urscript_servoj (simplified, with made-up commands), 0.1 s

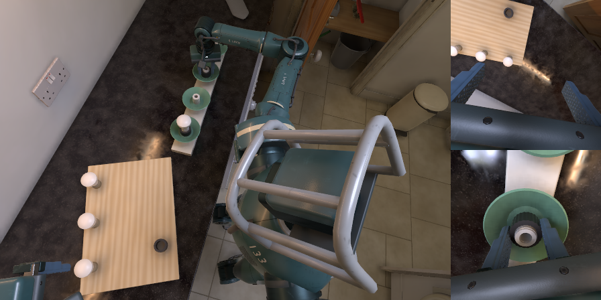R joints 86 122 -90 98 -90 87 -114, 163 -646 82, -2 -2 -100, 100 0 -2, 40. L joints 152 5 -135 51 -24 110 -148, 446 102 476, 0 0 -100, 0 100 0, 110. Torso joints 422. Base. Camera 227 49 903, -11 -38 -92, -99 12 7
right: servoj([1.5084, 2.1347, -1.5710, 1.7161, -1.5692, 1.5214, -1.9935])
right: rq_move(162)
left: servoj([2.6530, 0.0845, -2.3493, 0.8887, -0.4234, 1.9163, -2.5835])
left: rq_move(0)
set_torso([0.422])
set_base([0.000, 0.000, 0.0000])

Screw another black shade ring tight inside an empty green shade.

right: servoj([1.5078, 2.1351, -1.5695, 1.7199, -1.5699, 1.5171, -1.5013])
right: rq_move(171)
left: servoj([2.6506, 0.0811, -2.3492, 0.8785, -0.4235, 1.9222, -2.5856])
set_torso([0.421])
